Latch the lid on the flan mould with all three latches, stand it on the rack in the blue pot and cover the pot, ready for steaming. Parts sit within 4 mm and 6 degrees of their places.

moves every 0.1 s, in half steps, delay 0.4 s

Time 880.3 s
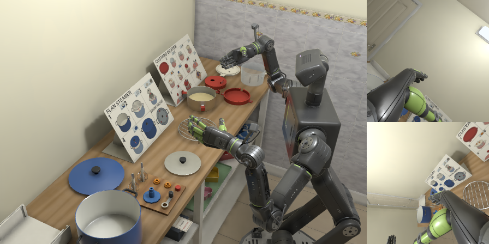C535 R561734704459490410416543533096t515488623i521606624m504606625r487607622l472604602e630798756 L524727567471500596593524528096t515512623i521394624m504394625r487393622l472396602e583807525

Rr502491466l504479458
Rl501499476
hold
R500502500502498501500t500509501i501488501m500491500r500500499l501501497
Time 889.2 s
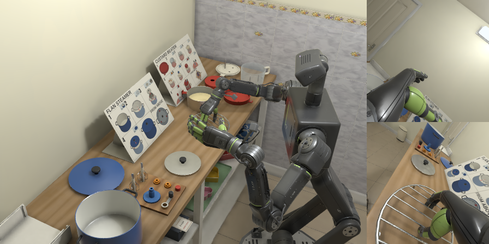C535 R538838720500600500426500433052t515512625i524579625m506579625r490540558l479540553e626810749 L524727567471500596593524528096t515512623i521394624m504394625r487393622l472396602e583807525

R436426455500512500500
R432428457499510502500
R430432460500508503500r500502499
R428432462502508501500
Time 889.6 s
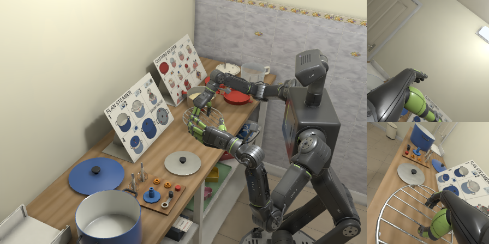C535 R527819708500600500419500442052t515512625i524579625m506579625r490541557l478541552e610808746 L524727567471500596593524528096t515512623i521394624m504394625r487393622l472396602e583807525

R428434462500508500500
R427436463499508502500
R430440466500506503500
R439446470502506501500
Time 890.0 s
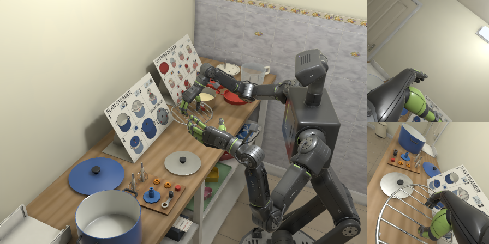C535 R512805700500600500415500448052t515512625i524579625m506579625r490543556l478542551e590802737 L524727567471500596593524528096t515512623i521394624m504394625r487393622l472396602e583807525

R456458478
R471470485500502503500
R487482495
hold
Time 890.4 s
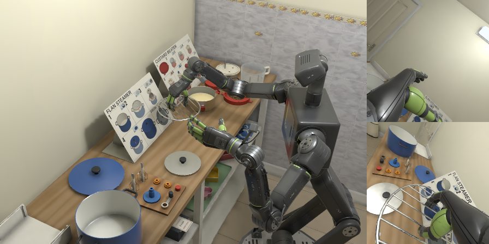C535 R496793692501600500412501452052t515512625i524579625m506579625r490543556l478542551e574791726 L524727567471500596593524528096t515512623i521394624m504394625r487393622l472396602e583807525

hold
hold
hold
hold
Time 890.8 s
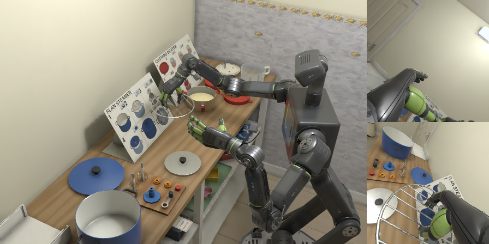C535 R490787689500600500411501454052t515512625i524579625m506579625r490543556l478542551e568784720 L524727567471500596593524528096t515512623i521394624m504394625r487393622l472396602e583807525

B502501503
B507505512
B515510525
B522516539
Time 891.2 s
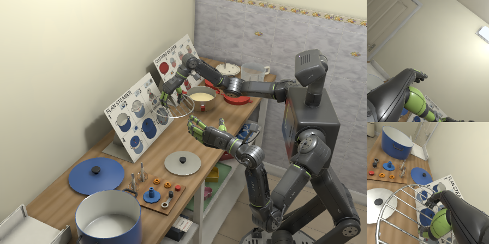C535 R490788689500600500411500454052t515512625i524579625m506579625r490543556l478542551e568784720 L524727567471500596593524528096t515512623i521394624m504394625r487393622l472396602e583807525

B529522551
B535527561
B539529567
B541532573
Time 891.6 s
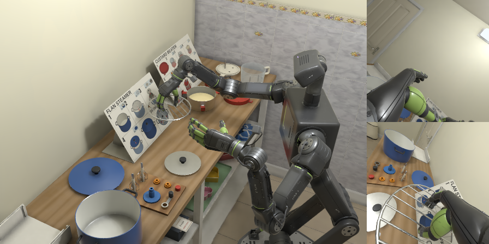C535 R484787680500600500414499450052t515512625i524579625m506579625r490543556l478542551e562784715 L524727560466501594591525532096t515512623i521394624m504394625r487393622l472396602e583807521

B542533576
B542533576
B541532574
B539530569
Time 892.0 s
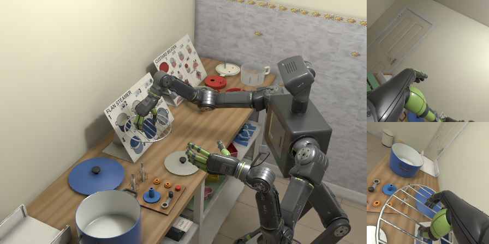C535 R460788637500600500425500434052t515512625i524579625m506579625r490543556l478542551e533784689 L522727526450500586584524549096t515512623i521394624m504394625r487393622l472396602e588807502

B535527561
B530522552
B523517541
B516511528
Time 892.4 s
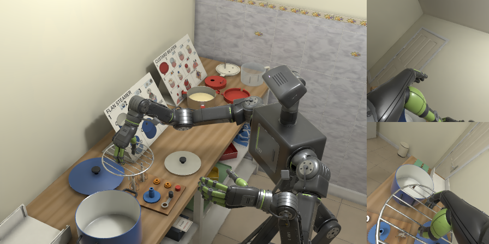C535 R445788582500600500441500419052t515512625i524579625m506579625r490543556l478542551e504784649 L530727488432500573571524566096t515512623i521394624m504394625r487393622l472396602e600807478

Rt501509499 B508506515
hold
hold
hold
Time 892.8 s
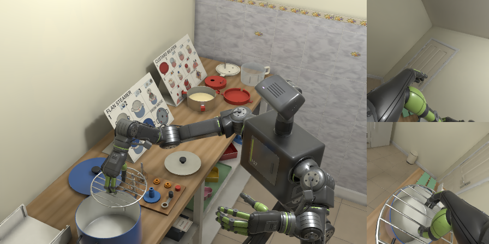C535 R442788545500600501453501412052t515512625i524579625m506579625r490543556l478542551e489784618 L540728463422500562561524576096t515512623i521394624m504394625r487393622l472396602e611807464

hold
hold
hold
hold
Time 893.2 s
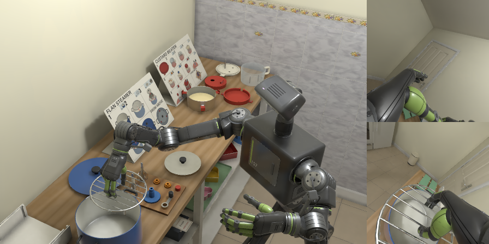C535 R442787543500600500455500411052t515512624i524579625m506579625r490543556l478542551e488784613 L542727463421500561559525577096t515512623i521394624m504394625r487393622l472396602e613807462

hold
hold
R499498502
R487510495
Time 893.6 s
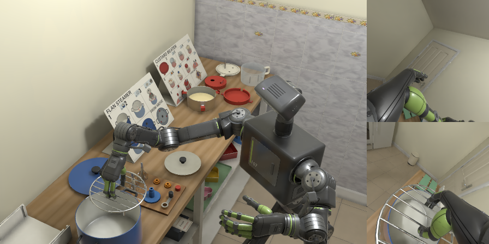C535 R442788541500600500455500411052t515512624i524579625m506579625r490543556l478542551e488784612 L541727462421500561559524577096t515512623i521394624m504394625r487393622l472396602e613807462

R473524486
R461540482
R456546481
R465544486
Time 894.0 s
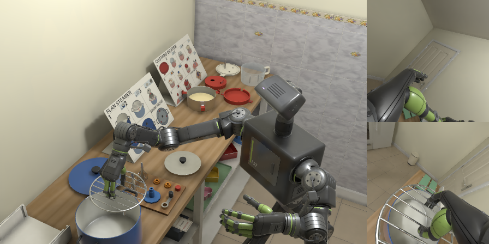C535 R442788542500600500455500411052t515512624i524579625m506579625r490543556l478542551e488784612 L541727462421500561559525577096t515512623i521394624m504394625r487393622l472396602e613807462

R479532491
R491516495
hold
hold
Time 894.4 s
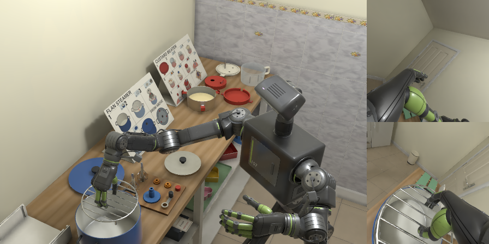C535 R433797537500600500455500411052t515512624i524579625m506579625r490543556l478542551e488784608 L541727462421500561559524577096t515512623i521394624m504394625r487393622l472396602e613807462

R502496504
hold
hold
hold
R506510502
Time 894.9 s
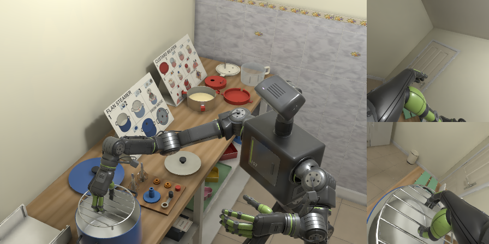C535 R431801536500600500455500411052t515512624i524579625m506579625r490543556l478542551e489784606 L541727462421500561559525577096t515512623i521394624m504394625r487393622l472396602e613807462

R508528503500502500500
R508554503
R503570502
R503578502
R503578502
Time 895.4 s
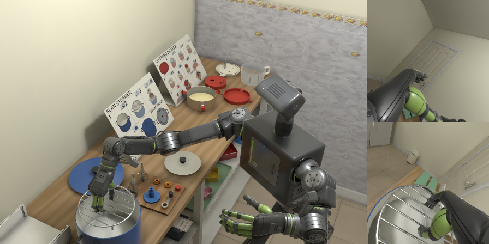C535 R431802536500600500455500411052t515512624i524579625m506579625r490543556l478542551e489785606 L541727462421500561559524577096t515512623i521394624m504394625r487393622l472396602e613807462

R503578502
R503576502
R503572502
R503562502
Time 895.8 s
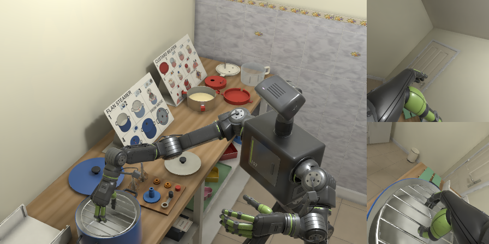C535 R431816536500600500454500411052t515512624i524579625m506579625r490543556l478542551e491793608 L541727462421500561559524577096t515512623i521394624m504394625r487393622l472396602e613807462

R503546502
R503530502
R502522501
R502516501
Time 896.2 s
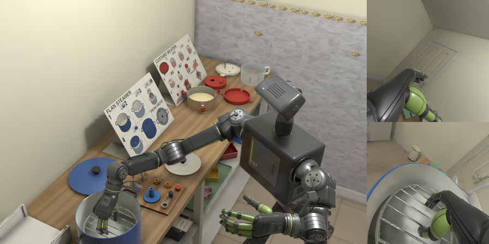C535 R432831536500600500454500411052t515512624i524579625m506579625r490543556l478542551e494801609 L541727462421500561559524577096t515512623i521394624m504394625r487393622l472396602e613807462

R502508501
hold
Rm499497500
hold
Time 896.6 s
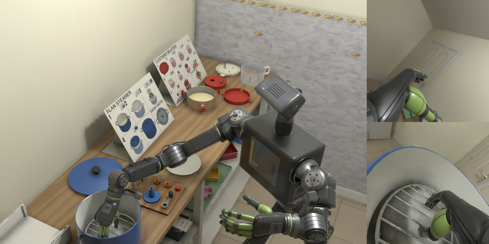C535 R432842536500600500454500411052t515512624i524579625m506579625r490543556l478542551e496804609 L541727462421500561559524577096t515512623i521394624m504394625r487393622l472396602e613807462

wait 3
R500494503
R498490503
R498494503
R499500502
hold
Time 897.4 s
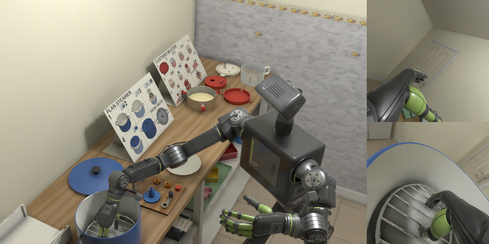C535 R432843536499600500454500411052t515512624i524579625m506579625r490543556l478542551e496805609 L541727462421500561559524577096t515512623i521394624m504394625r487393622l472396602e613807462

R500500503
hold
hold
hold
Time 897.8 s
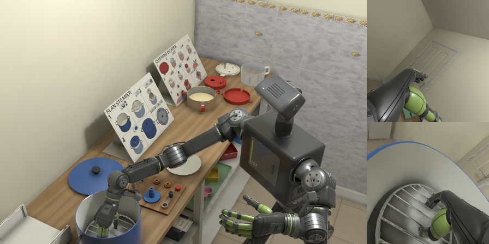C535 R431843536500600500454500411052t515512624i524579625m505580626r490543556l478542551e496804609 L541727462421500561559524577096t515512623i521394624m504394625r487393622l472396602e613807462

hold
hold
R502500501t500505500i500498500m500498500
Rt499500500i500499500m500500499
Rt500498500i500502500m500502500
Rt500497500i500503500m500504500
Ri500503500
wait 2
Rm500503500
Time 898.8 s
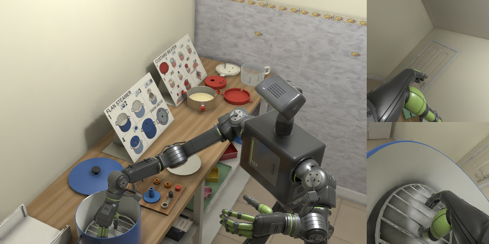C535 R431843536499600500453500411055t515510624i524581625m506580625r490543556l478542551e496804609 L541727462421500561559525577096t515512623i521394624m504394625r487393622l472396602e613807462

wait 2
Rm500503501
hold
R502488501
R500468503
R500438503
R502414501t500501500m500499500r500499502l500499501
R502402501m501499499r500498506l501498505
R500394503i500499500m501498499r500497510l501497509
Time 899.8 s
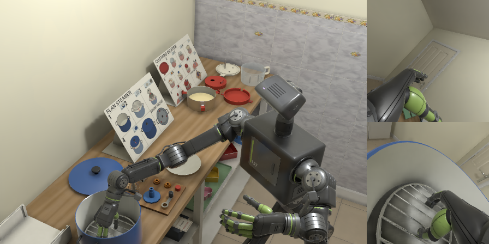C535 R431843536500600500453500411060t515509625i524583625m506584626r490543556l478542551e496804609 L541727462421500561559525577096t515512623i521394624m504394625r487393622l472396602e613807462

R503394502500500497500t500505500i500495500m501494499
R508394499497500495500m500495500
R523406493493500487500m500496500
R541420486486502476500t500503500e493466489
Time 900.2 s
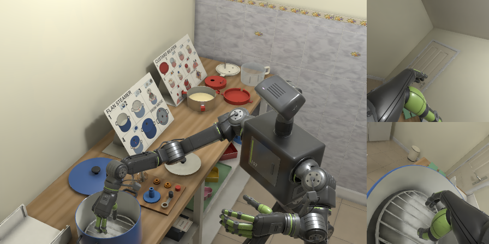C535 R431826536500600500454500411060t515509625i524583625m506584626r490542558l478541552e493798608 L541727462421500561559525577096t515512623i521394624m504394625r487393622l472396602e613807462

R556436480483504469500t500507499i500496499m500497499r500500498l500501498e496480492
R566446478482504468500t500502500i500499500m500499500r500501500l500501500
R574452474482504468500t500499500i500501500r500500501
R578458475482504468500m500501501r500500501
